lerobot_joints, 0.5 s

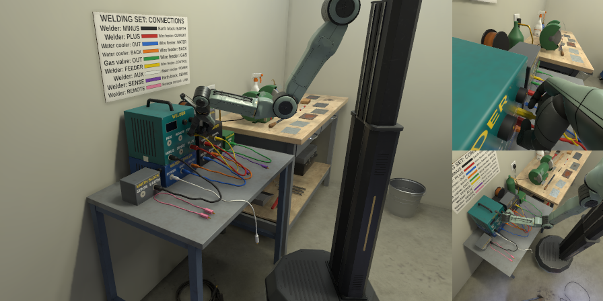R joints 0 21 81 -35 -96 124, 660 -129 1001, 44 -6 -90, -48 -86 -17, 15, tips 22 32 128, 23 80 130, 8 52 86, -14 50 75. Torso joints 837. Base. Camera 450 1273 1480, 4 -93 -37, -100 -4 0
{"j1.pos": -0.2, "j2.pos": 21.1, "j3.pos": 81.1, "j4.pos": -34.9, "j5.pos": -96.4, "j6.pos": 123.8, "grip.pos": 13, "thumb_x.pos": 21.9, "thumb_y.pos": 32.4, "thumb_z.pos": 128.4, "index_x.pos": 23.0, "index_y.pos": 80.1, "index_z.pos": 130.3, "middle_x.pos": 8.0, "middle_y.pos": 52.1, "middle_z.pos": 85.6, "ring_x.pos": -13.5, "ring_y.pos": 49.6, "ring_z.pos": 74.8, "t1.pos": 836.8, "forward.pos": 0.0, "left.pos": 0.0, "turn_left.pos": 0.0}

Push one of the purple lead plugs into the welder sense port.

{"j1.pos": -1.5, "j2.pos": 17.0, "j3.pos": 93.5, "j4.pos": -35.4, "j5.pos": -102.0, "j6.pos": 117.3, "grip.pos": 11, "thumb_x.pos": 22.0, "thumb_y.pos": 32.9, "thumb_z.pos": 128.1, "index_x.pos": 22.6, "index_y.pos": 79.7, "index_z.pos": 130.3, "middle_x.pos": 8.0, "middle_y.pos": 52.1, "middle_z.pos": 89.6, "ring_x.pos": -13.5, "ring_y.pos": 48.8, "ring_z.pos": 79.0, "t1.pos": 836.8, "forward.pos": 0.0, "left.pos": 0.0, "turn_left.pos": 0.0}
